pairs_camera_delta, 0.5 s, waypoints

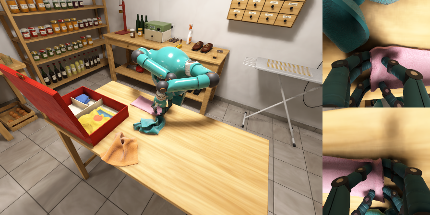R 18 -3 1108, -19 77 61, 84 45 -30, 18, tips 0 -17 146, 12 18 147, -12 19 146. L -19 38 1054, -11 68 73, -85 -44 28, 19, tips 0 19 146, 12 -17 147, -12 -17 147. Base. Camera 714, 5 -78 -63

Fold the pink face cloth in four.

R: position x=-6 y=-2 z=+4 rotation rx=+1.7 ry=-1.8 rz=+2.9 grip=-18 thumb thumb_x=+0 thumb_y=+9 thumb_z=-1 index index_x=+0 index_y=-9 index_z=+0 middle middle_x=+0 middle_y=-9 middle_z=+1 | L: position x=-7 y=-2 z=+3 rotation rx=+2.1 ry=-2.4 rz=+2.5 grip=-19 thumb thumb_x=+0 thumb_y=-9 thumb_z=+0 index index_x=+0 index_y=+11 index_z=+0 middle middle_x=+0 middle_y=+9 middle_z=+0 | base forward=+0 left=+0 turn_left=+0.0
